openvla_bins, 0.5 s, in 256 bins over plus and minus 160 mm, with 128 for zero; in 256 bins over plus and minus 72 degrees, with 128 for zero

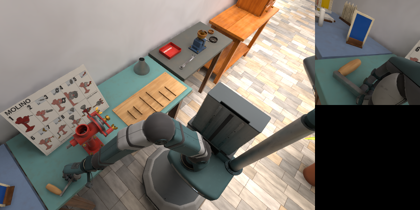R -415 359 840, -31 74 60, -94 -33 -9, 4, tips 16 37 124, 21 57 124, 4 54 125. Base. Camera 944, 9 -55 -83

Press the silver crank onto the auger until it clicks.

130 117 111 128 128 128 0 129 134 124 128 124 126 128 125 126 128 128 128
